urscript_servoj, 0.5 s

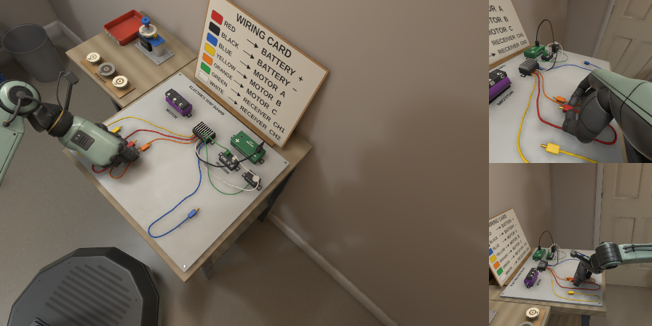R joints -17 1 99 -45 -98 125, 528 -43 12, 43 -13 -89, -28 -96 1, 1, tips 21 41 129, 25 68 132, 8 54 77, -14 51 68. Torso joints 713. Base. Camera 315 -431 717, 42 12 -90, 45 -89 9
servoj([-0.2899, 0.0104, 1.7195, -0.7915, -1.7158, 2.1796])
rq_move(253)
set_thumb([0.021, 0.041, 0.129])
set_index([0.025, 0.068, 0.132])
set_middle([0.008, 0.054, 0.077])
set_ring([-0.014, 0.051, 0.068])
set_torso([0.713])
set_base([0.000, 0.000, 0.0000])

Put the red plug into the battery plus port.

servoj([-0.2222, 0.1041, 1.7542, -0.9601, -1.7397, 1.5568])
rq_move(255)
set_thumb([0.025, 0.066, 0.115])
set_index([0.030, 0.044, 0.115])
set_middle([0.008, 0.054, 0.076])
set_base([0.000, 0.000, -0.0003])
